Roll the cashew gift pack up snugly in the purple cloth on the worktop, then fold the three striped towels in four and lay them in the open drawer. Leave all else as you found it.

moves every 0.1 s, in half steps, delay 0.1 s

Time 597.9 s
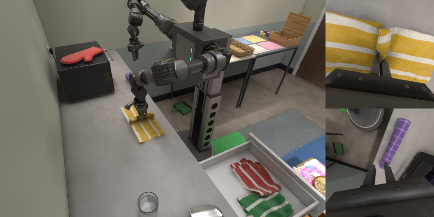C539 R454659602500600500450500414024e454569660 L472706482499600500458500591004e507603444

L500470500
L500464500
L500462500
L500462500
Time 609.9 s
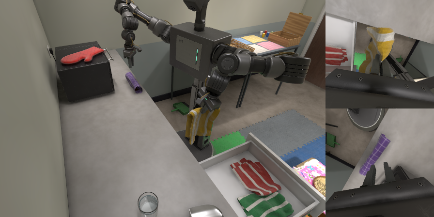C539 R449659575500600500471500404024e436569631 L555653438487595528457469585004e625583417

L534534492505504502500
L518548496
L508558498
L504558498
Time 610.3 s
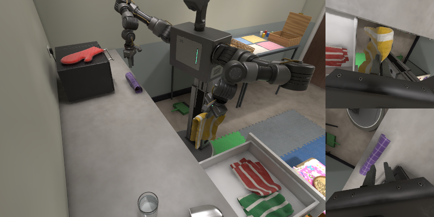C539 R449659575500600500471500404024e436569631 L561660437486594531460466585004e633591418

L504560498
L505558497
L505558497
L505558497
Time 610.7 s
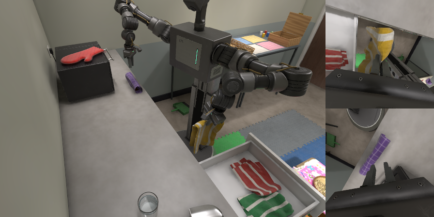C539 R449659575500600500471500404024e436569631 L562672436486594531460466585004e633596417

L504558498
L501558497e499530494
L501554497e499532494
L501546497
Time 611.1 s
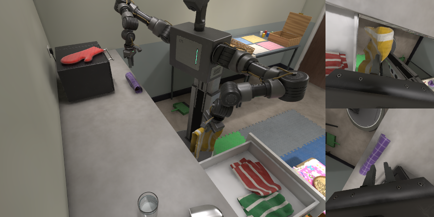C539 R449659575500600500471500404024e436569631 L563684436486594531460466585004e632601416

L501538497
L501530497
L502524499
L500516500
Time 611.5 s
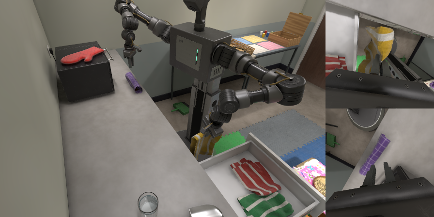C539 R449659575500600500471500404024e436569631 L563691435486594531460466585004e631605415

L500510500
hold
hold
hold
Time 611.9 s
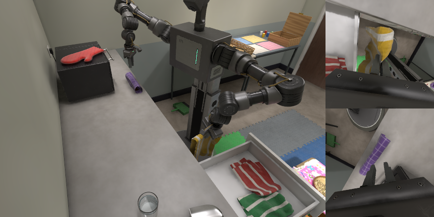C539 R449659575500600500471500404024e436569631 L563693435486594531460466585004e630606415

hold
hold
L500498500501500502500
hold
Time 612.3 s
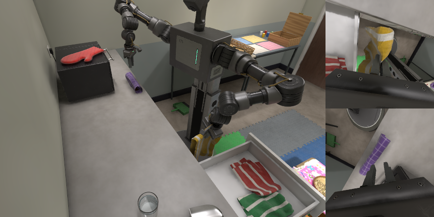C539 R449659575500600500471500404024e436569631 L563693435486594531460466585004e630606415

L504500494
L507502488
L510502479
L514502473
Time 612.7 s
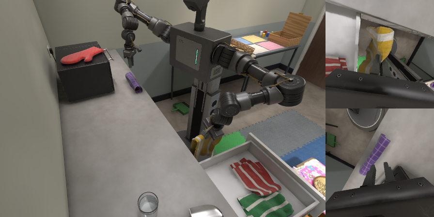C539 R449659575500600500471500404024e436569631 L564693433485594531460466585004e631606415

L517504463
L521506456
L524506453
L525506452
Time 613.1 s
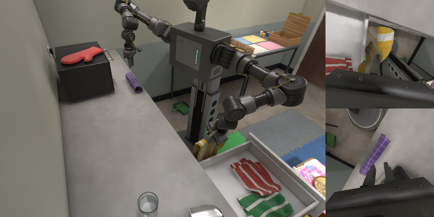C539 R449659575500600500471500404024e436569631 L567694426485594531460465585004e634607416

L523506451
L524506453
L524510453
L522516454
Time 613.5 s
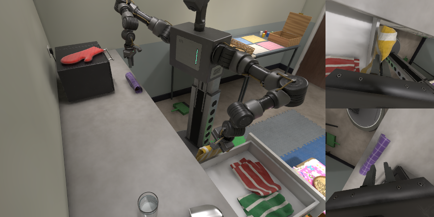C539 R449659575500600500471500404024e436569631 L572695416485594531460466585004e635608417

L520522454
L521524456
L521524456
L521524456
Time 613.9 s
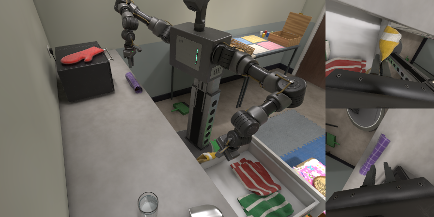C539 R449659575500600500471500404024e436569631 L576700407485594531460465585004e634608416

L521522456
L521524456
L519526457
L518528460e479516490
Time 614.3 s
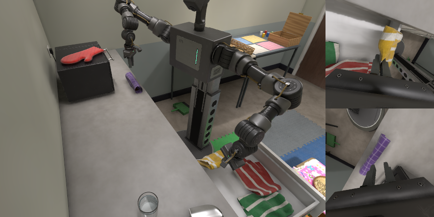C539 R449659575500600500471500404024e436569631 L580705398485594531460465585004e631610415

L519530462500500500500e478520491
L519532462503500501500e470522493
L519532462
L516532461503500501500
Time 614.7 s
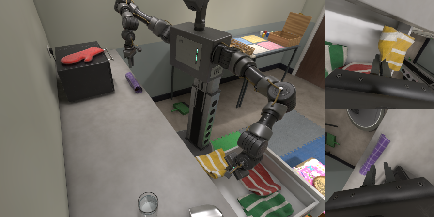C539 R449659575500600500471500404024e436569631 L584711390485593532460464584004e626613413

L516530461
L517532463501500502500
L518534464
L519538466e448548494
